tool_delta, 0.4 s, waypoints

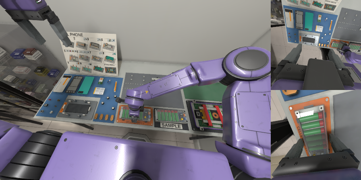R -1 546 174, 0 100 0, 10 0 99, 88. L -300 184 327, 0 100 0, 99 0 -12, 94. Base. Head 7 58. Camera 1382, 0 85 53, 100 0 0

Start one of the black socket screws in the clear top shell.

R493505475 L500500500 B500500500
